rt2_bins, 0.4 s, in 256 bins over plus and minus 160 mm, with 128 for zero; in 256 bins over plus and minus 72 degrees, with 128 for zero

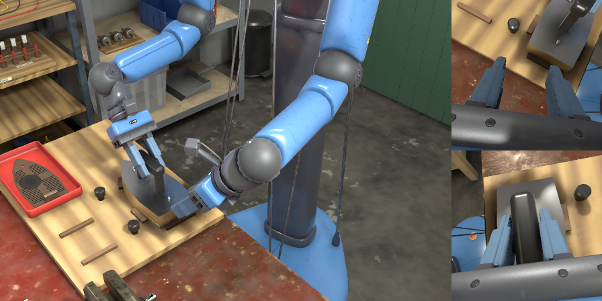R 443 -89 890, 19 67 -72, 96 -27 0, 32. L 513 65 918, 4 -69 -72, -100 -5 0, 51. Base. Camera 1129 570 1623, -67 -45 -59, -55 84 -1

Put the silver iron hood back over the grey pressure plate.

0 128 128 127 128 128 128 116 128 128 128 128 128 128 117 128 128 128
